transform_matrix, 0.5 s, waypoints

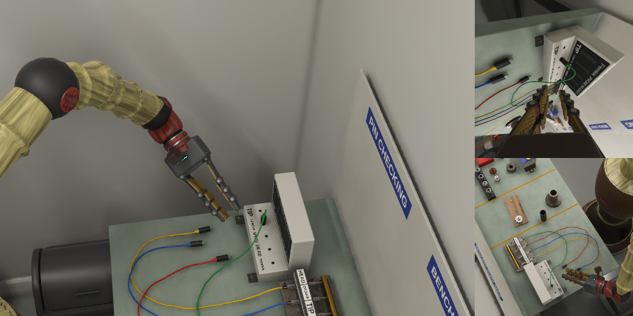R 659 235 120, 41 -76 -51, 81 5 58, 25. Camera 355 -683 1400, 22 62 -75, 95 -31 3
matrix: 0.419 0.811 0.408 0.659 0.648 0.047 -0.760 0.235 -0.636 0.583 -0.505 0.120; gripper: 0.025

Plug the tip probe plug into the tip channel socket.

matrix: 0.736 0.652 0.182 0.636 0.600 -0.504 -0.620 0.210 -0.313 0.566 -0.763 0.132
